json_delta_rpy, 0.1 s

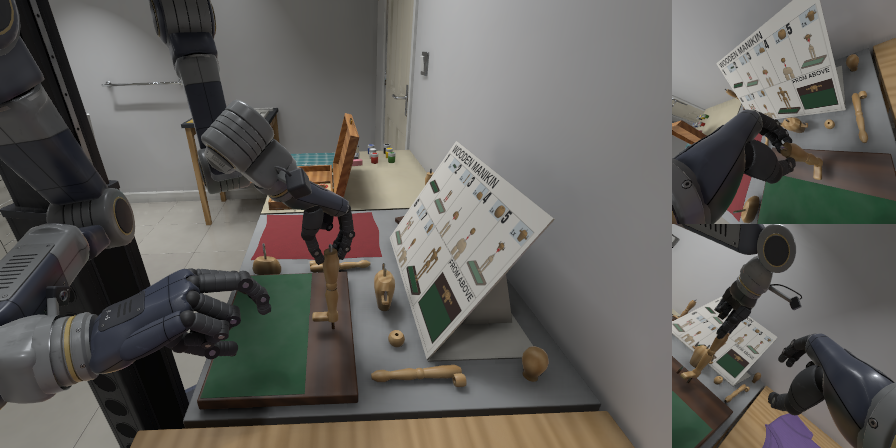R 365 -245 207, 62 44 -64, 52 38 76, 50, tips 15 15 125, 24 79 126, 6 79 125, -10 40 66, -21 39 60. L 416 -37 180, 0 1 -100, -70 -71 -1, 16, tips 15 -31 124, 24 -65 126, 6 -59 124, -10 -43 56, -22 -42 51. Base. Camera 541 -524 491, -20 87 -46, 98 21 -3

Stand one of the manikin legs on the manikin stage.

{"left": {"position": {"x": -0.2, "y": 1.1, "z": -0.3}, "grip": 0.01}}
